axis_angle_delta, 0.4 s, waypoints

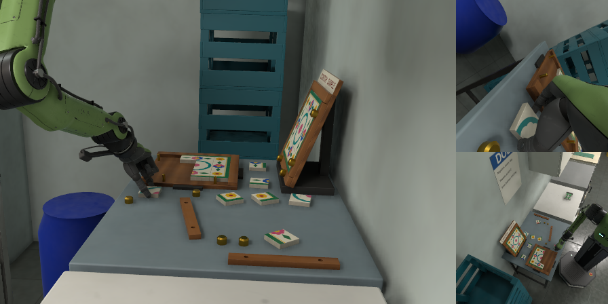R 252 -278 856, 21 -39 -89, 87 49 -1, 30, tips 15 15 124, 14 76 125, 6 43 71, -10 41 63. Base. Camera -647 -992 1283, 85 46 -27, 48 -87 3

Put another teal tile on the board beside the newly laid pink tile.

position: 0.0 0.0 1.5; rotation: 0.78 0.39 0.48 0.9; gripper: 1.5; thumb: 0.1 2.3 -0.4; index: 0.3 -2.2 -0.5; middle: 0.0 0.0 -0.4; ring: 0.0 0.0 -0.4
base: 0.0 0.0 0.0
